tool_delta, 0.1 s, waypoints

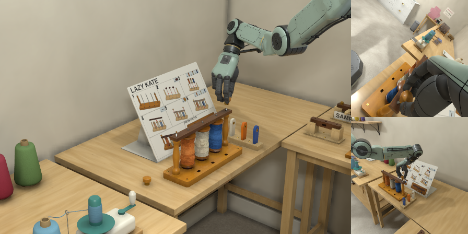R 197 791 2041, -1 100 0, -49 0 -87, 20, tips 19 34 148, 31 74 149, 8 73 149, -14 51 67. Base. Camera 1013, 0 39 92, 100 -1 0

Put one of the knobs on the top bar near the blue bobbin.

R501501511499500500485t501517495i499492497m500492497r500500500 B499500500
